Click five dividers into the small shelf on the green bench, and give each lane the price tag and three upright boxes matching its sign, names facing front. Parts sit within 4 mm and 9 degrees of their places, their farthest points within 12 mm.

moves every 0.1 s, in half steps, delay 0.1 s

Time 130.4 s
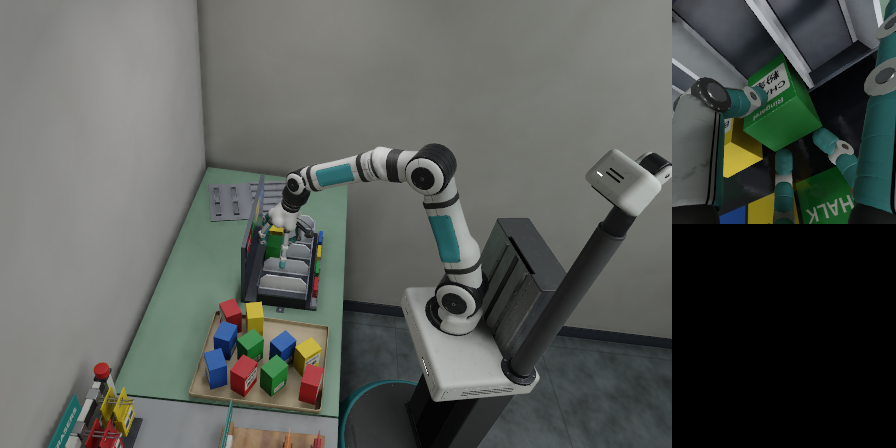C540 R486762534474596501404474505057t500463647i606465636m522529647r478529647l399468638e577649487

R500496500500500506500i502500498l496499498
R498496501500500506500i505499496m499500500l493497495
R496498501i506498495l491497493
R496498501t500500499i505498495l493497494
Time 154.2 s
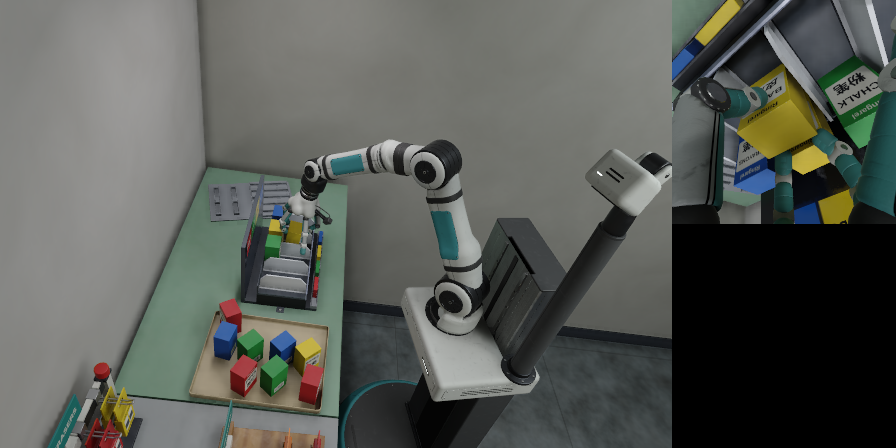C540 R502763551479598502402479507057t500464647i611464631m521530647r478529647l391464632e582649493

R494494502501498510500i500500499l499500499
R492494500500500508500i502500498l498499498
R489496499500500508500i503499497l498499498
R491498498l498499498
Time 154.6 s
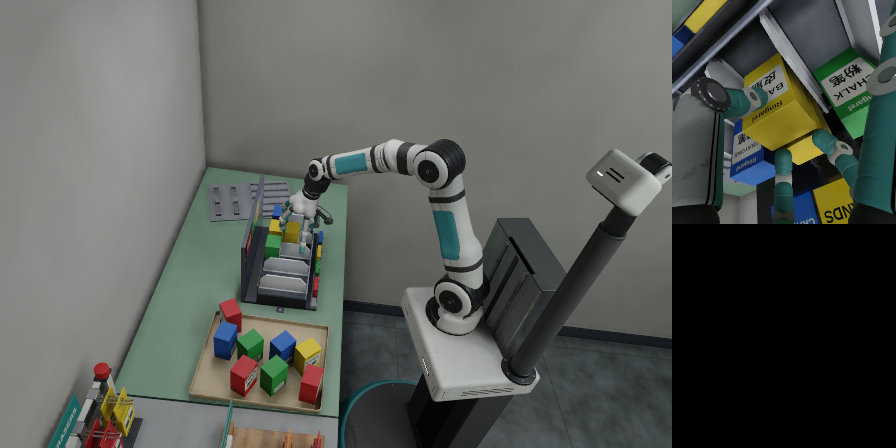C540 R500762551472596501404472505057t500464647i608465633m521530647r478529646l390464632e583649493

R491498498l498500498
R496498499501500502500
R500494500i504499496
R506480500
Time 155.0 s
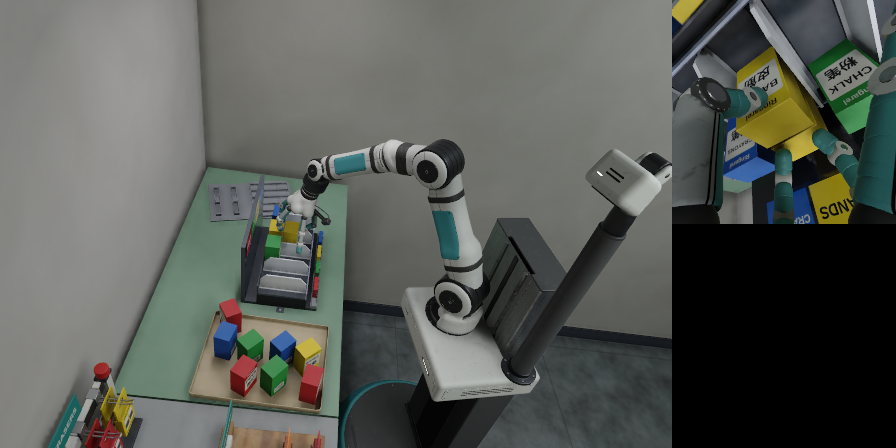C540 R498762551470595502405470505057t500464647i610464632m521530647r478529646l388464629e583649493

R510466499t500499499m501500499r500501500
R509458493498504501500
R501456483496510499500t500499500
R485460461493524496500
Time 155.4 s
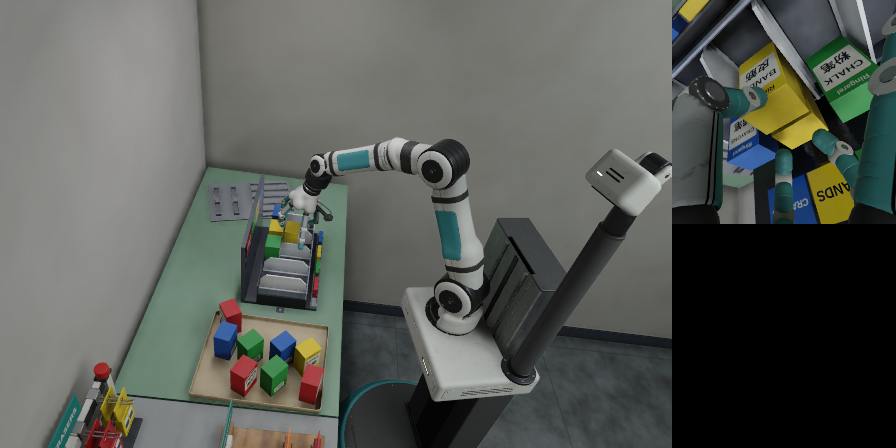C540 R499756551469595502405469506057t500463646i610464632m522530646r478529647l388464629e585647491

R470464438488540495500
R467470420484554494500
R469474411481562493500
R477480409481568493500
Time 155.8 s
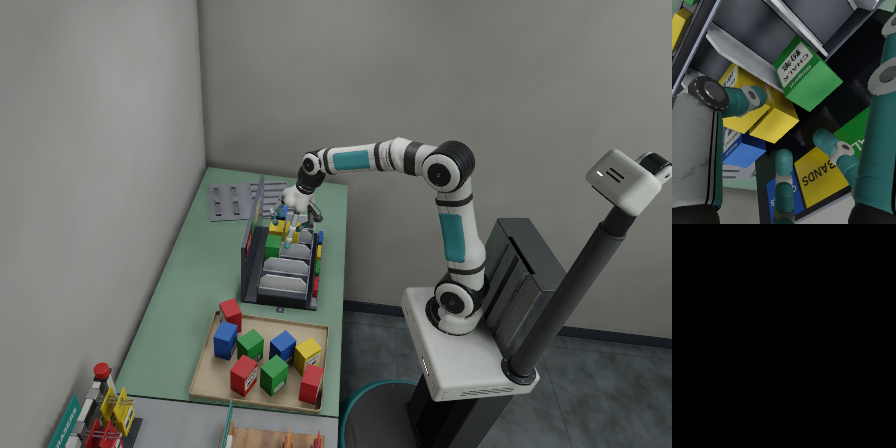C540 R494748539473596502410474533058t500462647i610464632m522530646r478530647l388464629e586645485

R481482410481572493500
R487488410481574493500
R490494411483574492500
R492502413483576492500
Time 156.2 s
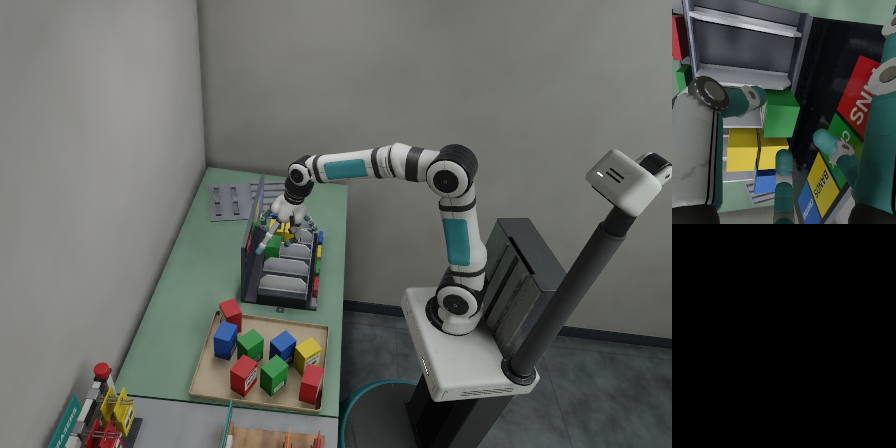C540 R489745520479598502438485577058t500462647i610464632m522530646r478530647l388464629e587643478

R493508415485578492500
R491516417485578492500
R486522419487578491500
R475532424489578491500
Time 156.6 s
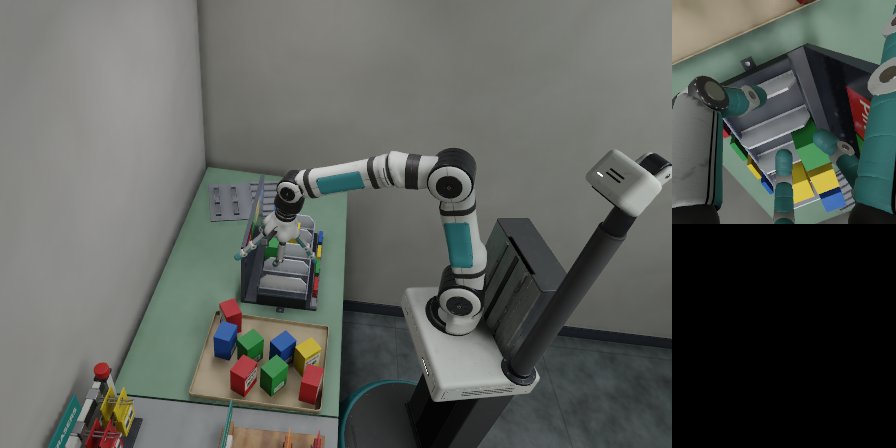C540 R487748499487599501495498600058t500462647i610464632m522530646r478530647l388464629e584644473

R464538429492578492500
R451544437492578492500
R438546442493578491500
R428550450496574493500
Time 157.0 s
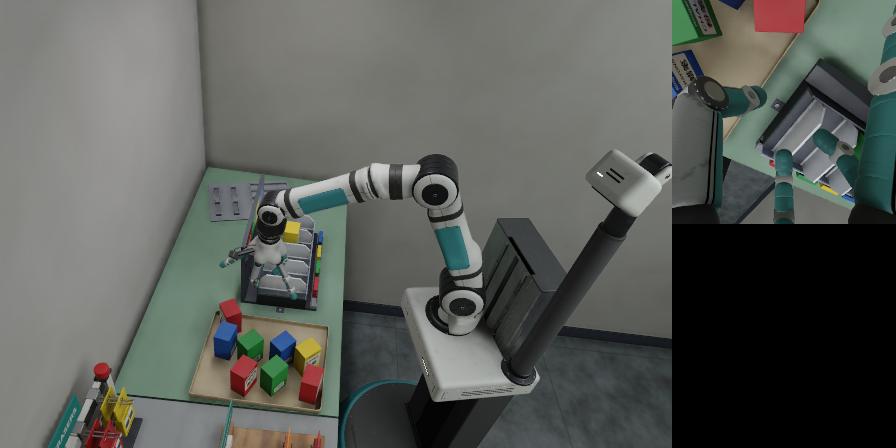C540 R480755486493600501544502590058t500462647i610464632m522530646r478530647l388464629e575648471

R423550455496570493500
R436544464496556495500
R454534477499538498500
R476518490500520500500
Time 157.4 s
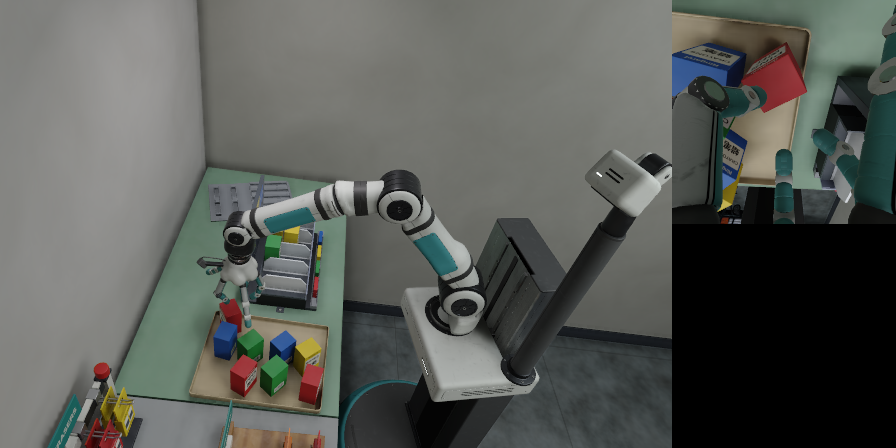C540 R465766476500600500581500558058t500462647i610464632m522530646r478530647l388464629e557659469

R491506496
hold
hold
hold
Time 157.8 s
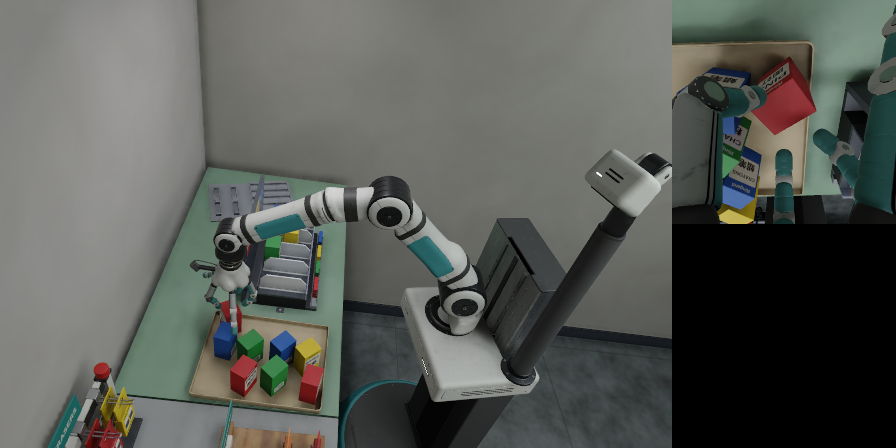C540 R461768474500600500586500551058t500462647i610464632m522530646r478530647l388464629e553663469

hold
R503496503
hold
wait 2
R501516502
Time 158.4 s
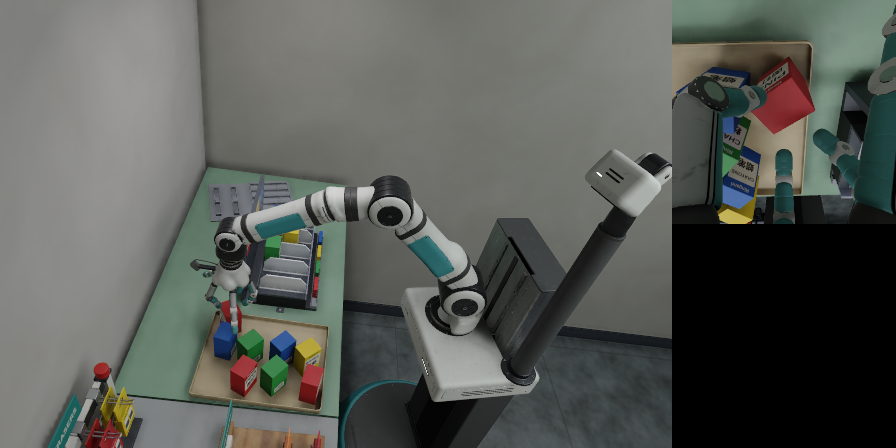C540 R461768475500600500586500551058t500462647i610464632m522530646r478530647l388464629e554662469

R501532502500502500500
R502540501
R502534499t500502500i503499497m499500500r501499500
R502522499t500506500m497497500r503496500
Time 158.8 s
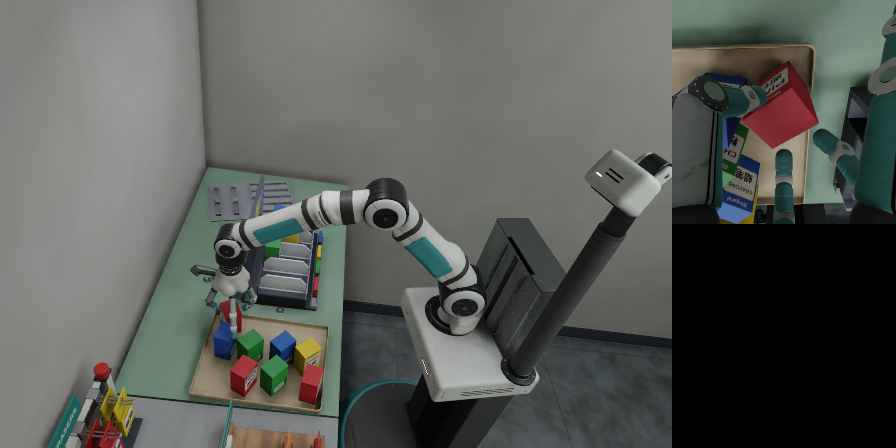C540 R461775475500600500587500550058t500462647i610464632m522530646r478530647l388464629e552664469

hold
R502502501t500506500m498497500r503496500
Rt500501500m498497501r501498500
Rm498496501r500500499
Rt500503499m500499500r501498499
